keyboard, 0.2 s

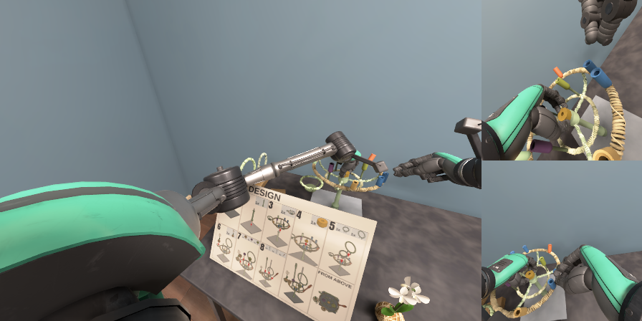R 431 326 400, -46 70 55, 77 0 64, 0, tips 14 41 124, 23 49 125, 6 50 125, -10 41 60, -21 40 54. L 354 408 520, 5 97 24, -77 19 -60, 20, tips 16 -30 123, 25 -65 125, 6 -65 125, -10 -40 62, -21 -39 56. Base. Head 48 28. Camera 609, -5 53 85, 100 9 0

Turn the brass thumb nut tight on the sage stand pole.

L> e6 x15 ring 0 0 -2
